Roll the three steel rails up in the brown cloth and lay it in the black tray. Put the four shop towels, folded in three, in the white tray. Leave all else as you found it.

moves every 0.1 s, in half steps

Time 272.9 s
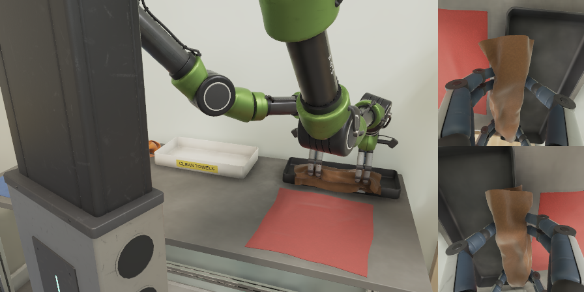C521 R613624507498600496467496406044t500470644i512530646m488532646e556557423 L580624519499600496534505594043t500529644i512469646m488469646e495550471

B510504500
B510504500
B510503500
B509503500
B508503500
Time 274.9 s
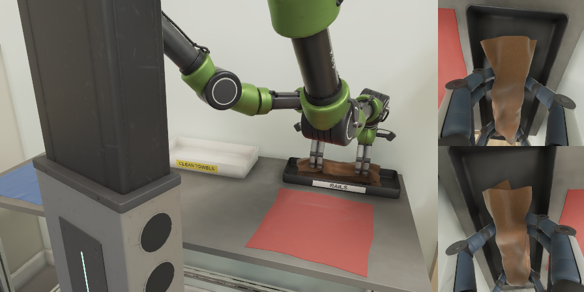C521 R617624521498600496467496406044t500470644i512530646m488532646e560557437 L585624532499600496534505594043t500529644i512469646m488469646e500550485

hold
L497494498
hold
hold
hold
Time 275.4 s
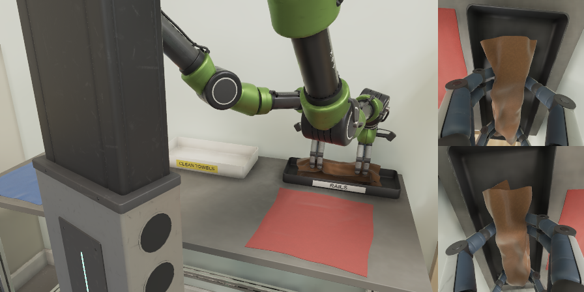C521 R617624520498600496467496406044t500470644i512530646m488532646e561557437 L584624532499600496534505594043t500529644i512469646m488469646e500550485

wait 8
R497494498
hold
hold
hold
hold
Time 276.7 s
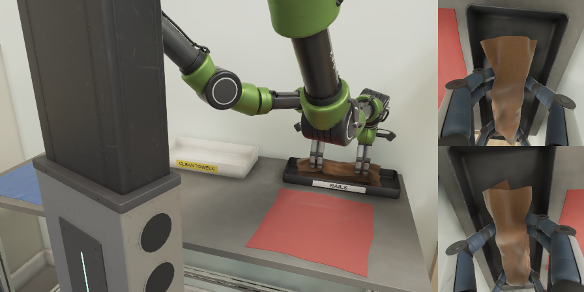C521 R617624520498600496467496406044t500470644i512530646m488532646e560557437 L585624532499600496534505594043t500529644i512469646m488469646e500550485

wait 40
L497496498
R497498498 L497498498
L497500498
R496502499e504502505 L496500499e505502503
R497502501e505504506 L496502499e505506503
R497504501e505508506 L496504499e505508503
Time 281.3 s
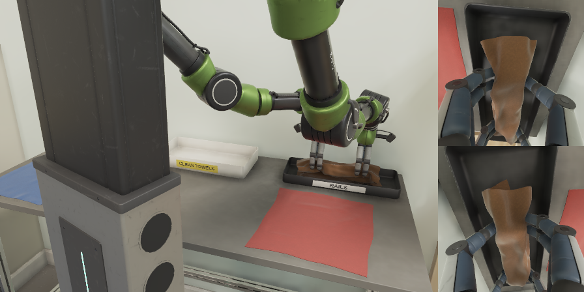C521 R617625520498600496467496406044t500470644i512530646m488532646e561558437 L584625532499600496534505594043t500529644i512469646m488469646e500551485

R498504499e504508505 L496506499e505506503
R497506498e504508505 L497506498e505506503
R497506498e504508505 L497508498e505508503
R497508498e504508505 L497508498e505508503
R497508498e504508505 L497508498e505508503
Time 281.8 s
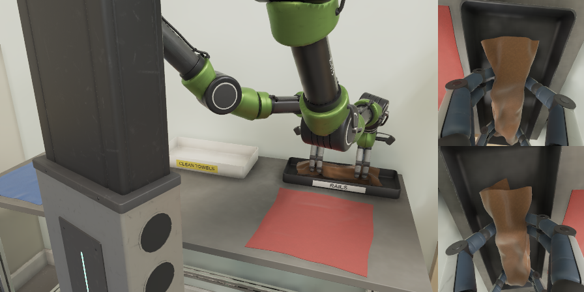C521 R617627520498600496467496406044t500470644i512530646m488532646e561560437 L584627532499600496534505594043t500529644i512469646m488469646e500553485

R498508499e504508505 L496508499e505508503
R497508501e505510506 L496508499e505508503
R497508501e505510506 L496508499e505508503
R496508499e504508505 L496508499e505508503
R497506498e504508505 L497506498e505506503
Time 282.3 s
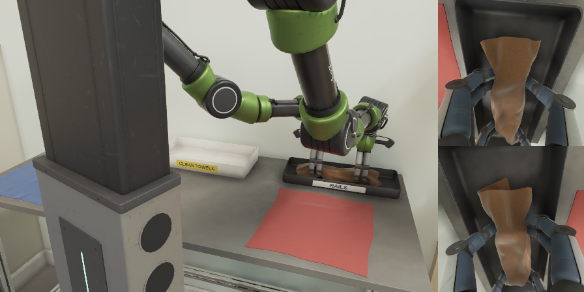C521 R617630521498600496467496406044t500470644i512530646m488532646e561563437 L584630532499600496534505594043t500529644i512469646m488469646e500556485

R497506498e504506505 L497506498e505506503
R497504498e504506505 L497504498e505504503
R498502499e504504505 L497504498e505502503
R498500499e504502505 Le507500505
R498500499e505500506 L496500499
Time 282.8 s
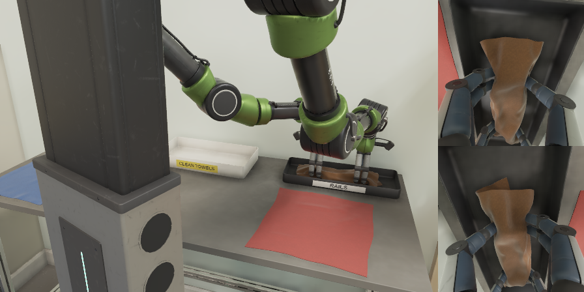C521 R617632520498600496467496406044t500470644i512530646m488532646e561565437 L584632532499600496534505594043t500529644i512469646m488469646e500558485

hold
hold
L496496499
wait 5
L496496499
R497496498 L496498499
R497498498
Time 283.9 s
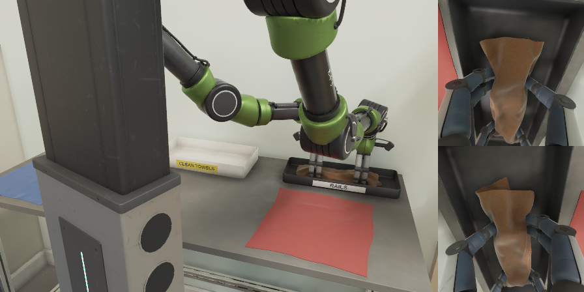C521 R617632520498600496467496406044t500470644i512530646m488532646e561565437 L584632532499600496534505594043t500529644i512469646m488469646e500558485

R498500499 L497500498
R498500499
R498500499 L497500498
hold
R497500498 L496500499
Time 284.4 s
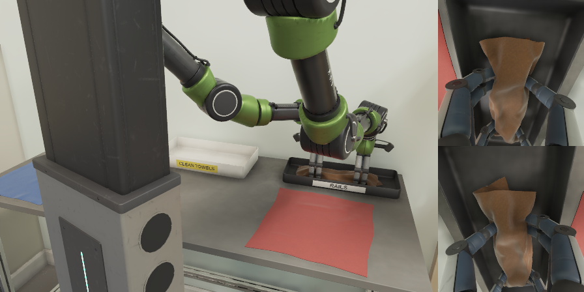C521 R617633520498600496467496406044t500470644i512530646m488532646e561565437 L584633532499600496534505594043t500529644i512469646m488469646e500558485

hold
R496500499 L497500501
R497500501 L497500501
R497500501
L497500498
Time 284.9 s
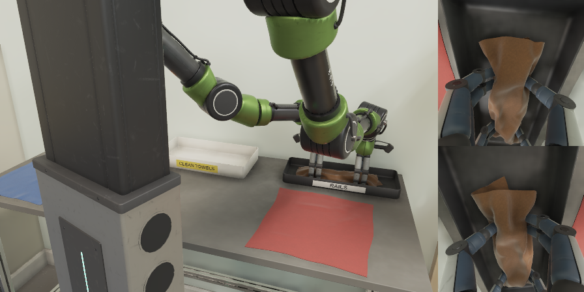C521 R617634521498600496467496406044t500470644i512530646m488532646e561565437 L584634532499600496534505594043t500529644i512469646m488469646e501558485

R497500498 L497500498
L497500498
R497500498 L497500498
R497502498 L496500499
L496502499
R498496499 L497496501
hold
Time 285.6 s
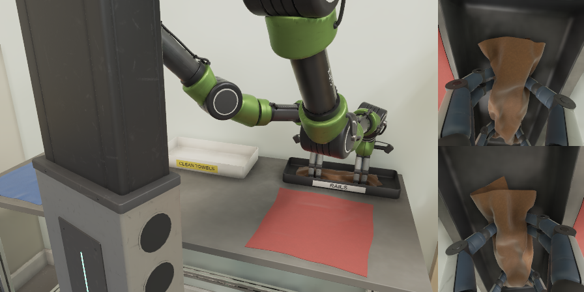C521 R617634520499600496467496406044t500470644i512530646m488532646e561565437 L584634532499600496534505594043t500529644i512469646m488469646e501557486

hold
L497496498
hold
hold
hold
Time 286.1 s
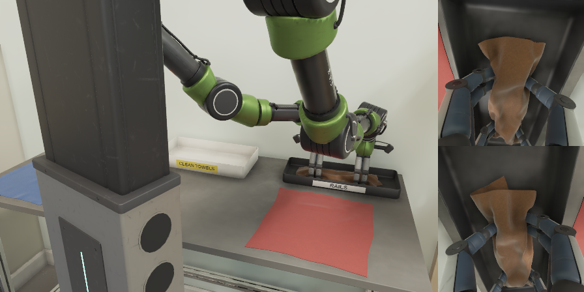C521 R617634520498600496467496406044t500470644i512530646m488532646e561565437 L584634532499600496534505594043t500529644i512469646m488469646e501558486

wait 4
Rt500530489 Lt500471489i500525492m500525492
Lt500472490i500524493m500524493
Rt500529490i500476493m500475493 Lt500474491i500522494m500522494
Rt500523493i500481495m500480495 Lt500480495i500517496m500517496
R497500498t500520495i500483496m500482496 L496500499t500484496i500514497m500514497
Rt500516496i500486497m500485497 Lt500487498i500512498m500512498
Rt500506499i500495499m500494499 Lt500496500i500505499m500505499
Rt500497501i500503500m500501500 Lt500504501i500498500m500498500
R497500501t500495501i500504500m500503500 Lt500506501i500496500m500496500
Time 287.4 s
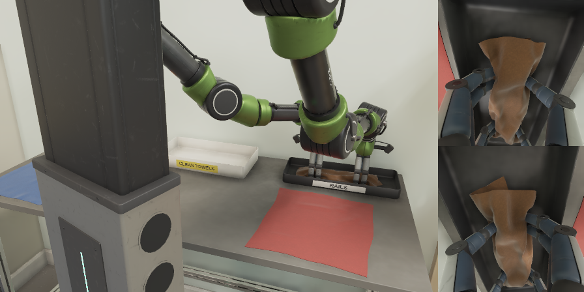C521 R617634520499600496467496406046t500468645i512531646m488532647e561565437 L584634532499600496534505594045t500531645i512468647m488469647e501558486

Rt500495501i500505500 Lt500506501m500496500
Rt500495501i500503500 Lt500506501
Ri500501500 Li500499500m500499500
Rt500494500i500502500m500502500 Lt500506500i500498500m500498500
Rt500494500m500502500 Lt500507500
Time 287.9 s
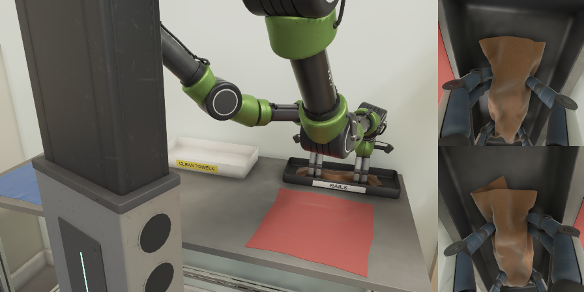C521 R617634520498600496467496406055t500463645i512535646m488535647e561564437 L584634532499600496534504594054t500536645i512465646m488465647e501558485

Lt500507500
hold
Rt500496500i500503500m500503500 Lt500507500i500497500m500497500
Rt500498500 Lt500507500
R498498499t500498500i500504500m500504500 Lt500507500i500497500m500497500
Rt500498500m500503500 Lt500507500i500497500m500497500
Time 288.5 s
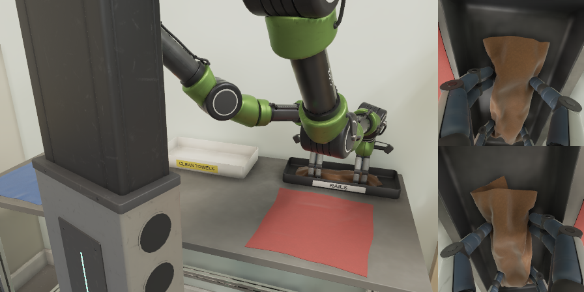C521 R617634520498600496467496406063t500458645i512539646m488539647e561564437 L584634532499600496534504594063t500542645i512462646m488461647e501558485

Rt500497500i500503500m500503500 Lt500507500i500497500m500497500
R498496499t500499500 L497498501
R498492499i500502500m500502500 L497494501t500506500i500498500m500498500
R498486499 L497488501t500504501i500498500
R497480498t500499500i500502500m500502500 L498480499t500501501i500498500m500498500
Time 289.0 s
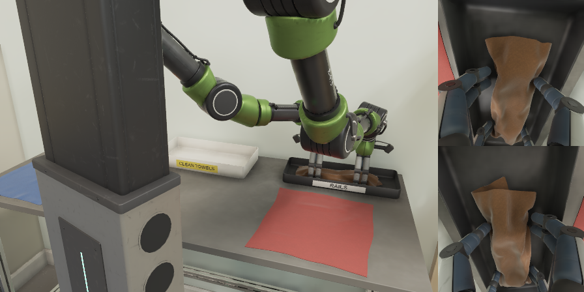C521 R617634520498600496467496406068t500456645i512542646m488542647e561565437 L584634532499600496534504594074t500549645i512458646m488458647e501558485

R497474498 L497474498t500496500
R497468498m500502500 L497470498t500500499i500501500m500501500
R496466499t500499500 L497466498t500496500i500502500m500502500
R497466501t500499500i500502500m500502500 L498466499t500499500i500498500m500498500
R497466501t500499500 L497466498
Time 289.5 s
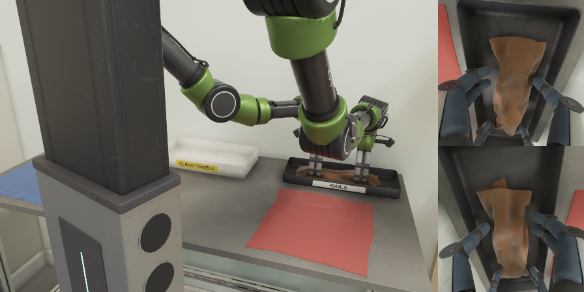C521 R617628520498600496467496406071t500455645i512543646m488544647e560565436 L584629532499600496534504594071t500546645i512458646m488458647e500559485

R498466499t500498500m500502500 L497466498i500496500m500496500
R498466496 L495466497i500498500
R496466495i500502500 L493466495t500501500i500498500m500498500
R496466492t500499500m500501500 L492466494
R496464492i500501500 L492466494
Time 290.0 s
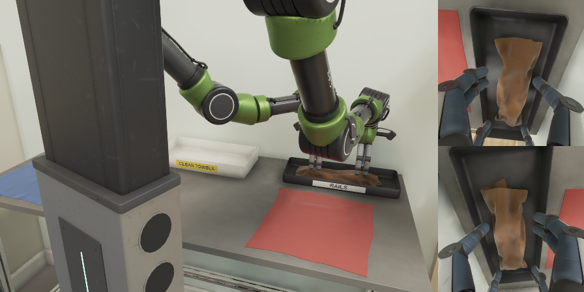C521 R617623520498600496467496406075t500454645i512545646m488545647e560566436 L584623532499600496534505594074t500546645i512455647m488455647e498560484

R495466489 L489466492
R493468485t500501500i500499500m500499500 L485468490t500499500i500501500m500501500
R490470479 L481470485
R491470472i500498500 L476470478
R486470464t500501500m500499500 L472470473i500501500m500501500
